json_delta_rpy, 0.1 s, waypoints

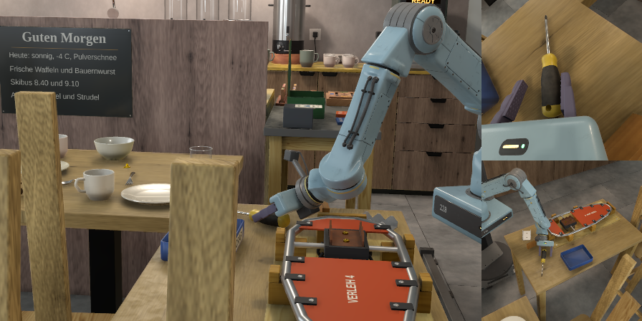R 634 29 19, 49 -67 -55, -81 -59 0, 58. Base. Camera 1077 1417 445, -25 -95 -21, -97 25 2

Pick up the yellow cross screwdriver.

{"arm": {"position": {"x": 0.0, "y": -0.1, "z": -5.1}, "rotation": {"roll": 0.0, "pitch": 0.0, "yaw": 0.8}}}
